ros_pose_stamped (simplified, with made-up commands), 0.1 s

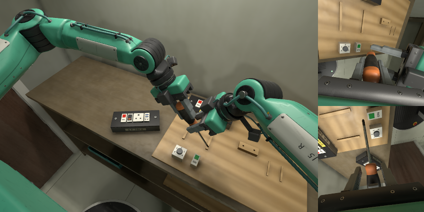R 506 -226 199, 0 56 -83, -100 1 1, 46. L 506 -198 226, -2 -58 -81, -1 -81 58, 29. Base. Camera 195 -291 635, 56 34 -76, 48 -88 -4
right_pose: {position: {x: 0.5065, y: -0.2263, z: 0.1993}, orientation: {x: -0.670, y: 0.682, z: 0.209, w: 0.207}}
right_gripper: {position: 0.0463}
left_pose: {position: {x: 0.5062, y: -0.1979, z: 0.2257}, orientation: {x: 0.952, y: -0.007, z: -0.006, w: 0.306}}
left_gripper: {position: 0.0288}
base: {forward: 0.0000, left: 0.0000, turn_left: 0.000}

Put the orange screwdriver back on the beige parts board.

right_pose: {position: {x: 0.5069, y: -0.2251, z: 0.1983}, orientation: {x: -0.670, y: 0.682, z: 0.209, w: 0.207}}
left_pose: {position: {x: 0.5059, y: -0.1979, z: 0.2261}, orientation: {x: 0.952, y: -0.007, z: -0.006, w: 0.306}}
left_gripper: {position: 0.0189}
